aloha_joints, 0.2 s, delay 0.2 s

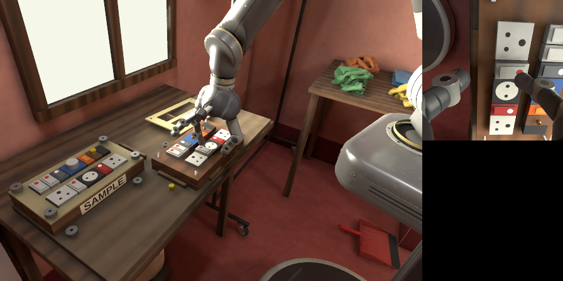R joints -40 26 -15 123 4 33 -10, 466 207 113, 5 2 -100, 95 30 5, 53, tips 0 -39 176, 30 111 167, 0 37 178, -30 115 165. Torso joints 768. Camera 4 662 566, 59 -57 -57, -66 -75 7
[-0.699, 0.461, -0.255, 2.148, 0.078, 0.583, -0.182, 0.35, 0.000, -0.039, 0.176, 0.030, 0.111, 0.167, 0.000, 0.037, 0.178, -0.030, 0.115, 0.165, 0.768]

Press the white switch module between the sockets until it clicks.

[-0.704, 0.479, -0.252, 2.163, 0.086, 0.563, -0.167, 0.35, 0.000, -0.039, 0.176, 0.030, 0.125, 0.157, 0.000, 0.037, 0.178, -0.030, 0.124, 0.157, 0.767]
